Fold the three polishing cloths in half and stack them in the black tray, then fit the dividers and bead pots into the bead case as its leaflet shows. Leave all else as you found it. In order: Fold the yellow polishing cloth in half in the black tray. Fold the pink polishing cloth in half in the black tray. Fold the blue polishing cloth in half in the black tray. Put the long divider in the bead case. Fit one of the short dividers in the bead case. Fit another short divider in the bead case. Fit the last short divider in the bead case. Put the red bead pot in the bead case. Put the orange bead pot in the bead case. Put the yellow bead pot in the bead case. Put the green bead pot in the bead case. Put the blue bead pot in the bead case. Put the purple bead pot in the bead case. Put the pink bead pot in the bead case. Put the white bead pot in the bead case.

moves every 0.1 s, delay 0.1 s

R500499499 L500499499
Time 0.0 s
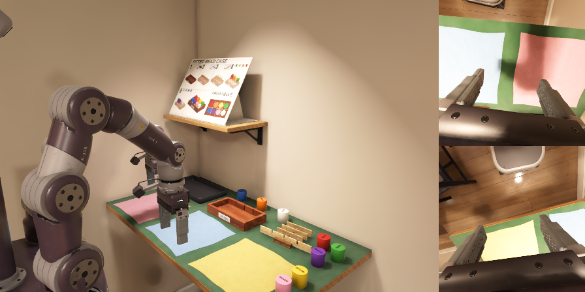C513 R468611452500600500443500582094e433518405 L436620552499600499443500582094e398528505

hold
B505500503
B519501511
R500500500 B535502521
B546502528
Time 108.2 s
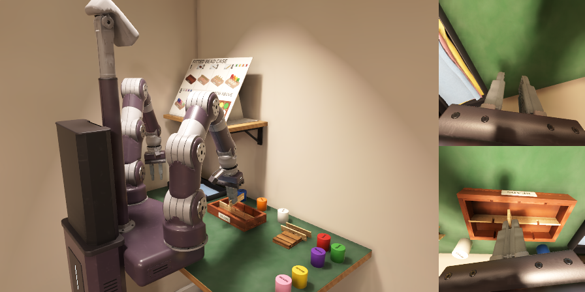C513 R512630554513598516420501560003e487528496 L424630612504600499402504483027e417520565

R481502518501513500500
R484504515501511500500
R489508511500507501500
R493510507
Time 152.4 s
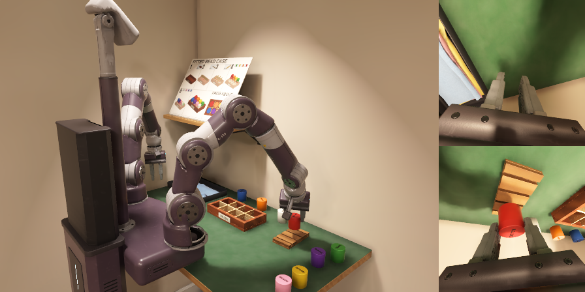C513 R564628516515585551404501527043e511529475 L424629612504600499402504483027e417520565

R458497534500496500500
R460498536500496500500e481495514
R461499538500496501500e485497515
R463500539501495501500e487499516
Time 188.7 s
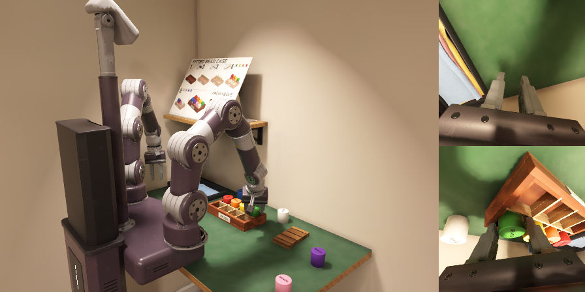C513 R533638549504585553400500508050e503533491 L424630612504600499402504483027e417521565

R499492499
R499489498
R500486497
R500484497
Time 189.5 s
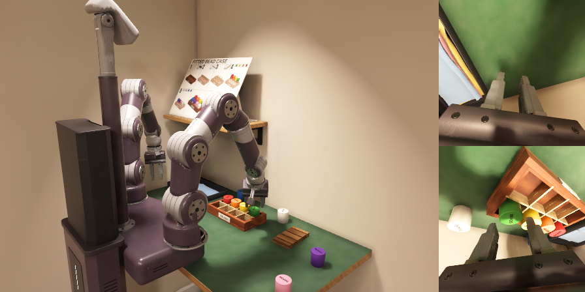C513 R533631548504585553400500508050e500528489 L424630612504600499402504483027e417521565

hold
R499499500
R500499502 B499499500
R500499504 B497497500
R500499506 B495495500
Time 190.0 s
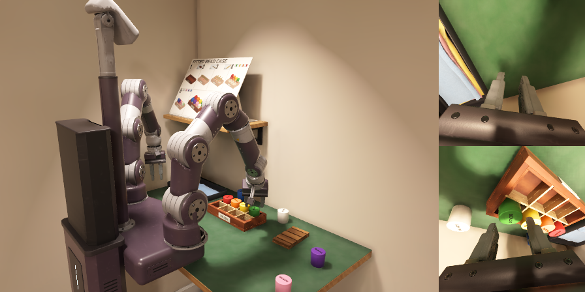C513 R533631549504585553400500508050e500528489 L424630612504600499402504483027e417521564

R500499507 B494494500
R501499509 B492493500
R502500511 B491491500
R501499512 B490490500
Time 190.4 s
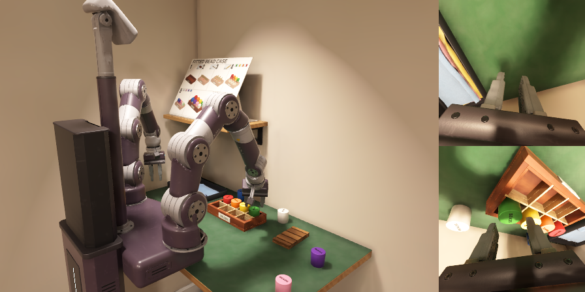C513 R533631549504585553400500508050e501529487 L424630608504600499402504483027e416521561

R501499513 B490489500
R501499514 B489489500
R502499516 B489489500
R502499516 B488489500
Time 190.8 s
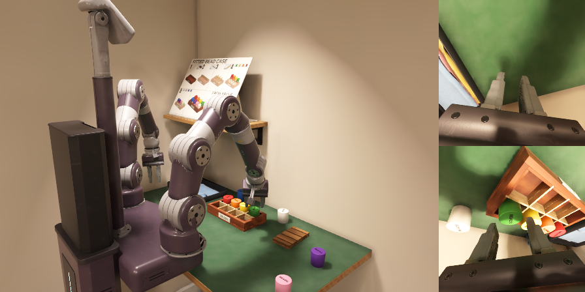C513 R533631549504585553400500508050e501530485 L424630602504600499402504483027e416521555

R501499515 B488488500
R501499515 B489488500
R501498514 B490489500
R502499513 B490490500
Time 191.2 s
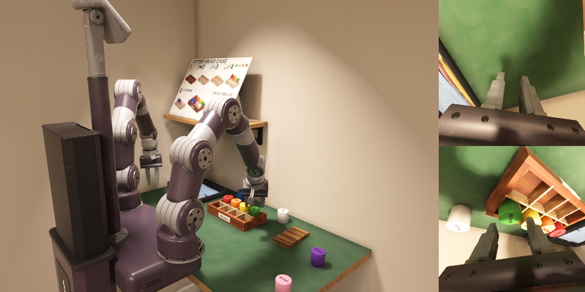C513 R533631549504585553400500508050e502531482 L423630595504600499402504483027e416521548

R501499512 B490491500
R500499510 B492492500
R500499509 B493493500
R501499507 B495495500
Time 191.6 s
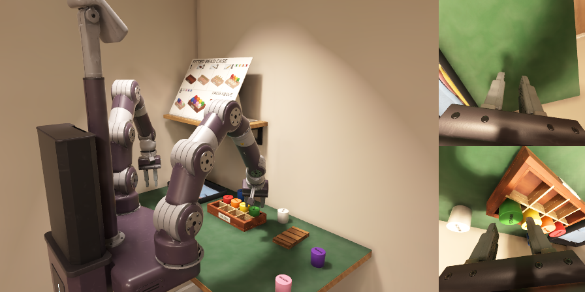C513 R533631548504585553400500508050e502533480 L422630590504600499402504483027e415521543

R501499505 B496496500
hold
hold
R500499500
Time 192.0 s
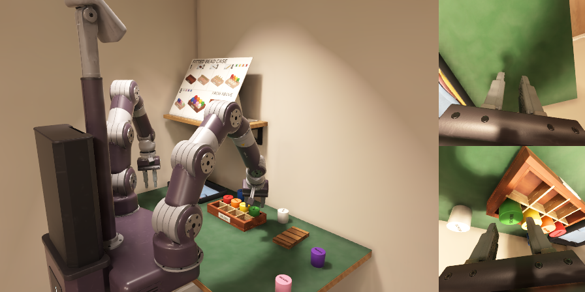C513 R533631548504585553400500508050e502533479 L422630587504600499402504483027e415521540

hold
hold
hold
R497498508501500500503
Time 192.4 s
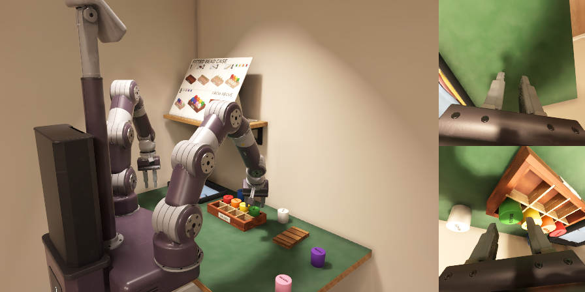C513 R533631549504585553400500508050e502534479 L422630588504600499402504483027e415521540

R495498518502501500506
R492498529503502499500
R490497536504502499500
R490498540505501499500
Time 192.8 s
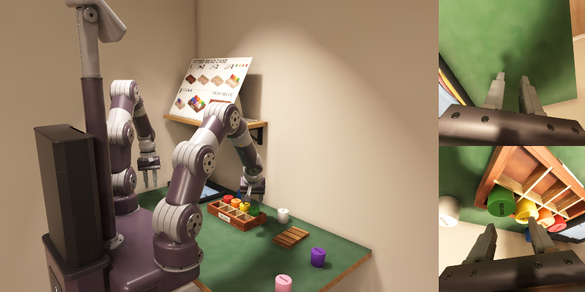C513 R531630558505583555400500510056e501535483 L422630588504600499402504483027e415521540

R491499540505501499500
R491501540505502500500
R491501540505502500503
R492502540505501499500
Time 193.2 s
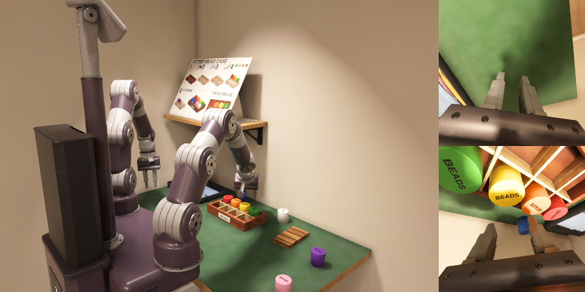C513 R527631575507580560401500512058e499541492 L422630588504600499402504483027e415521540

R493502538505501499500
R495503535
R496504531
R497504524
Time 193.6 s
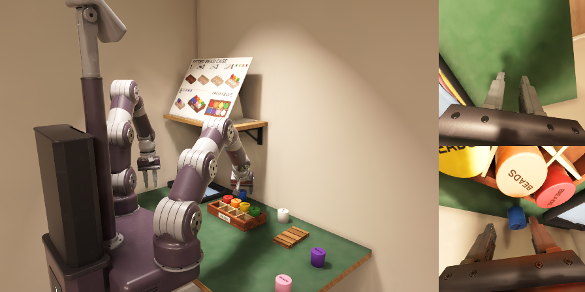C513 R524633590508577563401500513059e498548500 L422630588504600499402504483027e415521540

R499502516
R500500508
hold
hold
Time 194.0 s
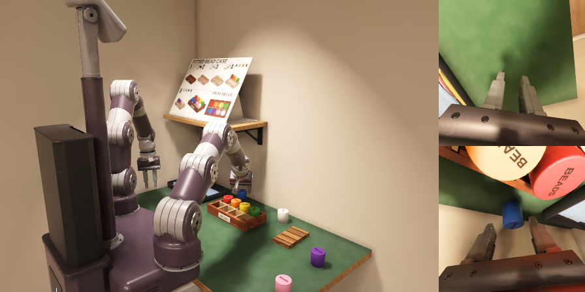C513 R524634596508577563401500513059e498554505 L422630588504600499402504483027e415521540

hold
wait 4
R500501501
R501503505
R501506508
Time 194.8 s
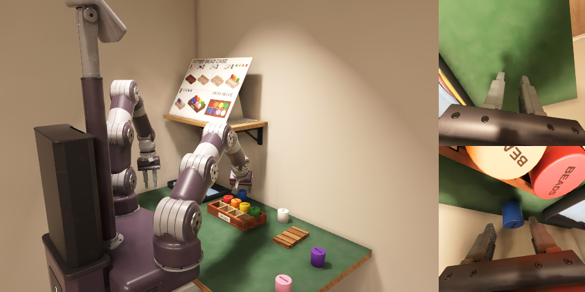C513 R524634597508577563401500513059e498555505 L422630588504600499402504483027e415521540

R501507511501500500497
R501509511501500500497
R501508511
R501506509
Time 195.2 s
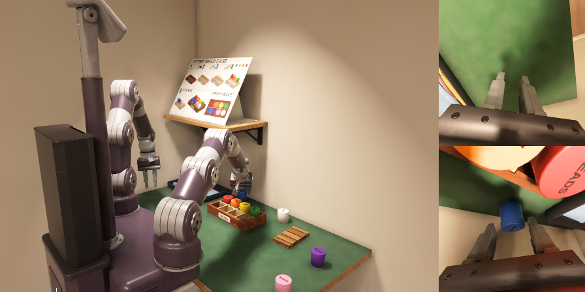C513 R524638601508577564401500513056e499560508 L422630588504600499402504483027e415521540

R501503506
hold
R500500500
hold
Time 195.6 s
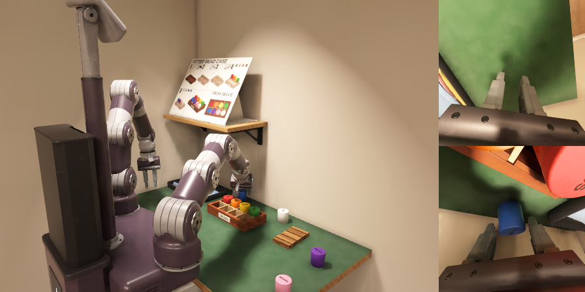C513 R525640605508577564401500513056e499564510 L422630588504600499402504483027e415521540

hold
R500498498500500500497
hold
R500499499500500500497
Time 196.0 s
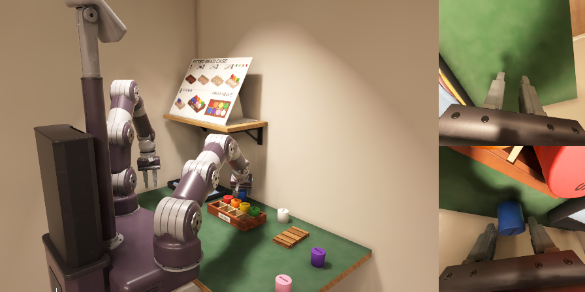C513 R525640605508577564401500513053e499564510 L422630588504600499402504483027e415521540

R500499499
R500499499500500500497
hold
R499499499500500500497
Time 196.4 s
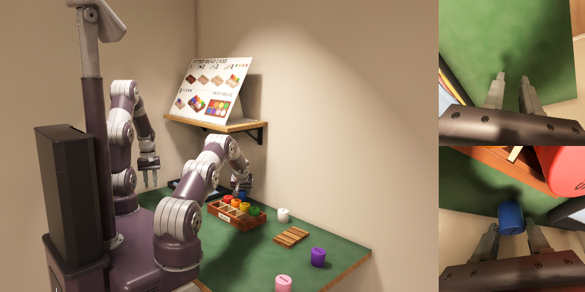C513 R525640605508577564401500513047e499564510 L422630588504600499402504483027e415521540

hold
R500499498500500500497
hold
R500499499501500500497
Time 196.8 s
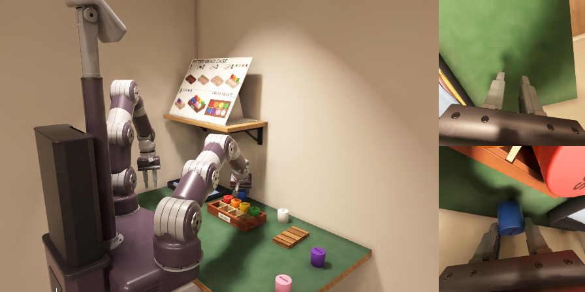C513 R524640605508577564401500513043e499564510 L422630588504600499402504483027e415521540

R500499499
R500499499500500500497
hold
hold
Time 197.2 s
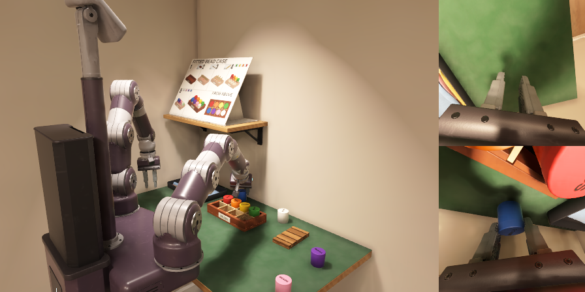C513 R525640605508576564401500513043e499564510 L422630588504600499402504483027e415521540

R500494496
R500489493
R501483487
R501480480
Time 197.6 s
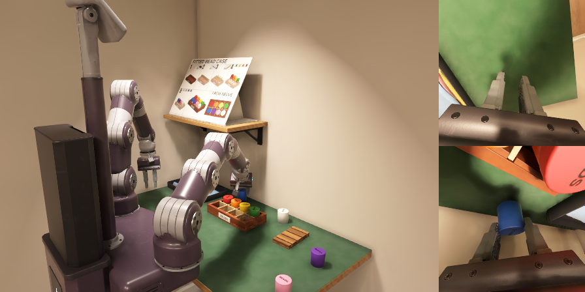C513 R525638604508577564401500513043e499562509 L422630588504600499402504483027e415521540

R502478475
R501479472
R498479470
R494480469
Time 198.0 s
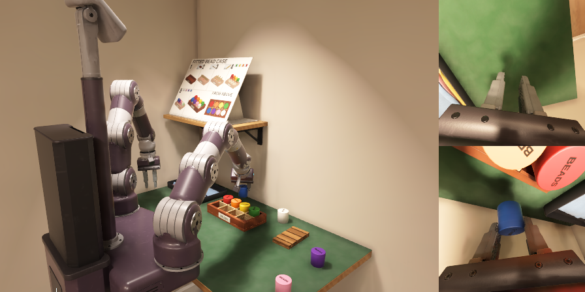C513 R525630595508576564401500513043e498551503 L422630588504600499402504483027e415521540

R487483469500498500500
R479487470499497500500
R470492472499497500500
R464496474
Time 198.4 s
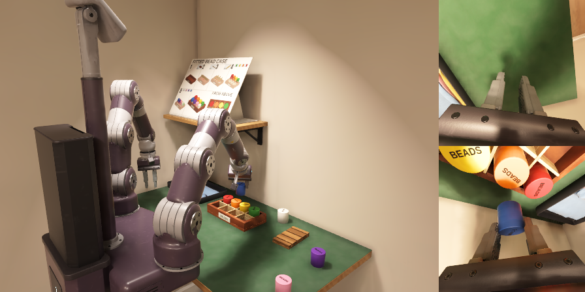C513 R520623582507576564401500511043e495540493 L422630588504600499402504483027e415521540

R463500478500498500500
R464501482
R468503486
R473506489499499500500
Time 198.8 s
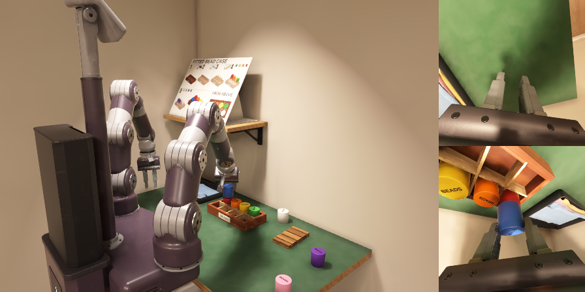C513 R506623574506576565400500509043e487535486 L422630588504600499402504483027e415521540

R482511493
R492514497
R497514498
R500510498
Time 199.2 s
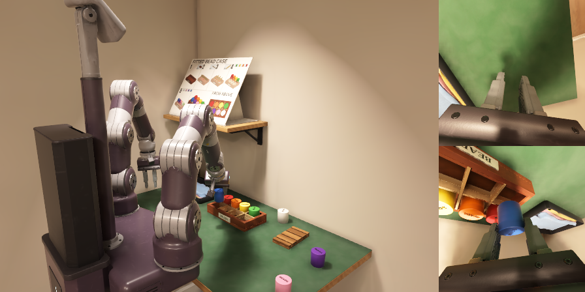C513 R498627571506577564400501508043e483537484 L422630588504600499402504483027e415521540

R500504499
hold
hold
R500499498
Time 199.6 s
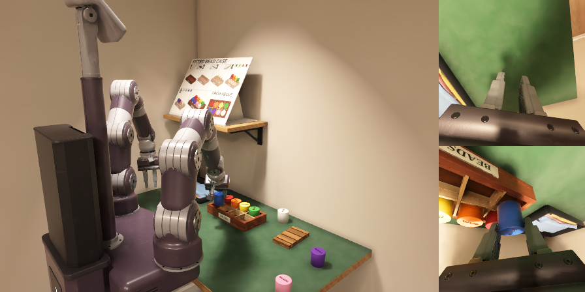C513 R498630571505577564400500508043e483540485 L422630588504600499402504483027e415521540

hold
hold
R500499501
R499501502
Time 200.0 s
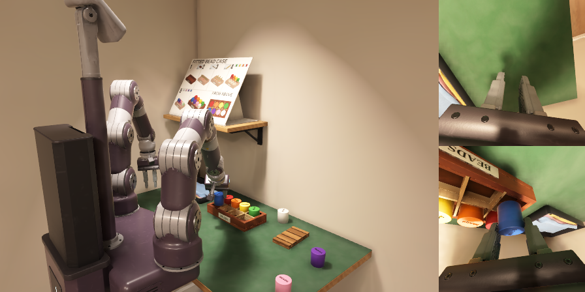C513 R498630571505577564400500508043e483540484 L422630588504600499402504483027e415521540

R499506501
R499510499
R500511498
R500511498
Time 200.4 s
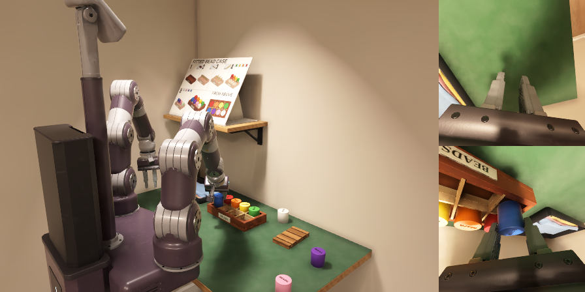C513 R498632572505577564400500508043e483542485 L422630588504600499402504483027e415521540

R500510499
R500508499
R500505498
hold
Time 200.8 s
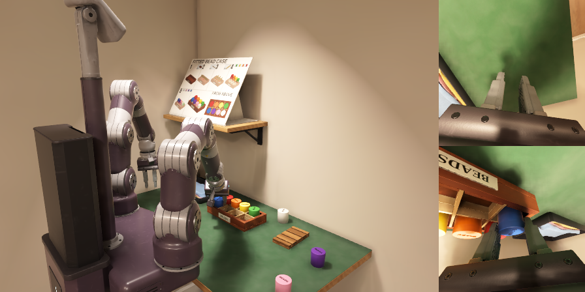C513 R498636572506576565400501508043e483547485 L422629588504600499402504483027e415521540

hold
R500505498
R500506498
hold
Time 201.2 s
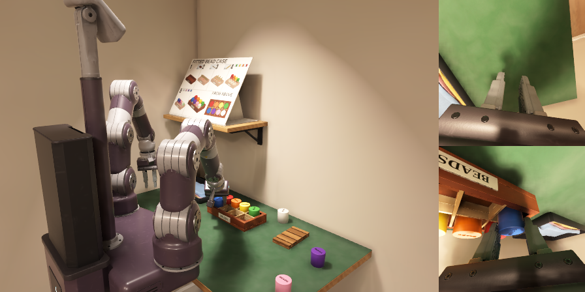C513 R498636572506576565400501508043e483547484 L422630588504600499402504483027e415521540

hold
R500503498
R500500498
hold
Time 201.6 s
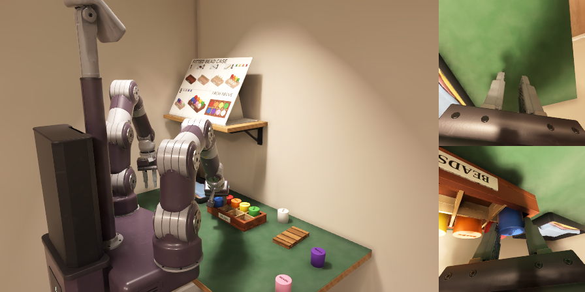C513 R498636572506576565400501508043e483547484 L422630588504600499402504483027e415521540

hold
R500500498
hold
R500500499500500501506
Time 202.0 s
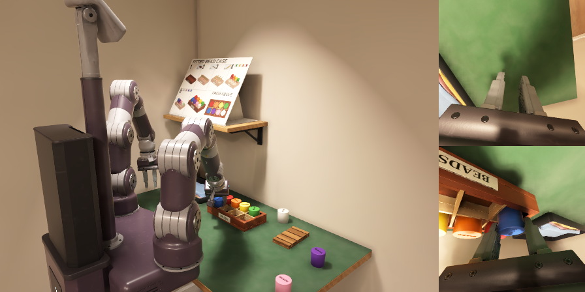C513 R498636572506576564400501508043e483546485 L422630588504600499402504483027e415521540

hold
R500500499
hold
hold
R500500498
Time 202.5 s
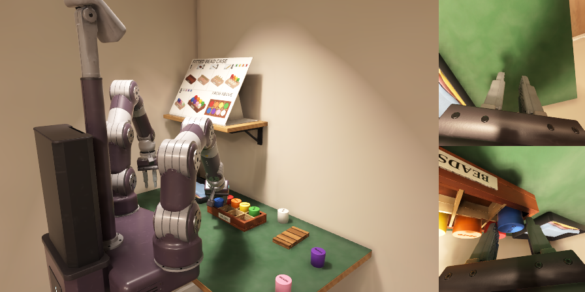C513 R498636572505576564400500508049e483546485 L422630588504600499402504483027e415521540

hold
hold
R500500499
hold
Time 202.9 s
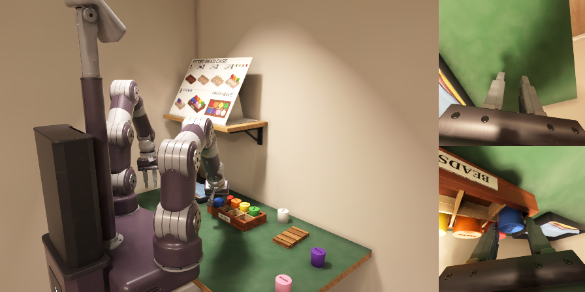C513 R498636572505576564400500508049e483546485 L422630588504600499402504483027e415521540

R500498498
R500495497
R500490497
R500487496
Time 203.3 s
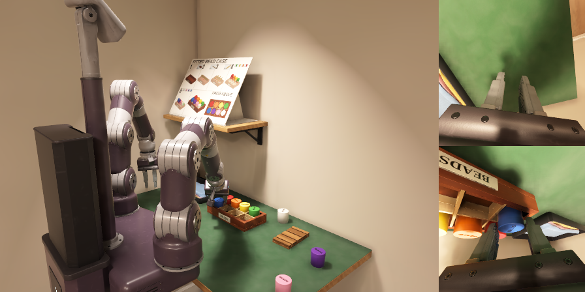C513 R498635572505576564400500508049e483545485 L422630588504600499402504483027e415521540

R500487496
R500489496
R500494496
hold
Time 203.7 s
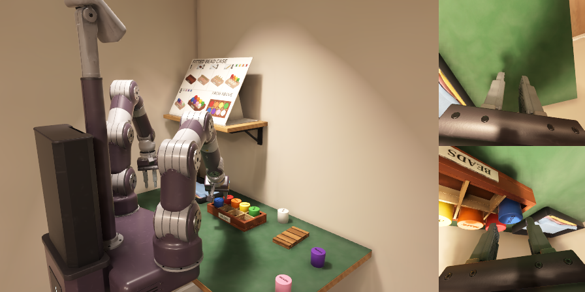C513 R498630570505576564400500508049e483541483 L422630588504600499402504483027e415521540

R500499499
hold
hold
R504498491499501500503
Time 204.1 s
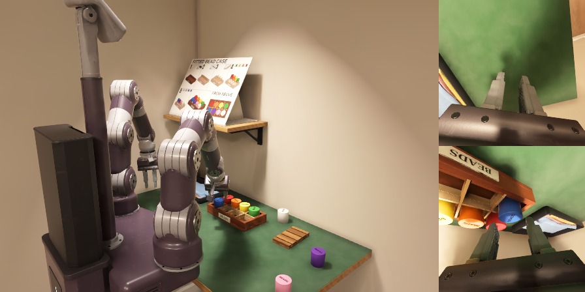C513 R498630570505577564400500508049e483540483 L422630588504600499402504483027e415521540

R510497482499502500507
R516496473498503500500
R520496466498505500500
R525497461498506500500
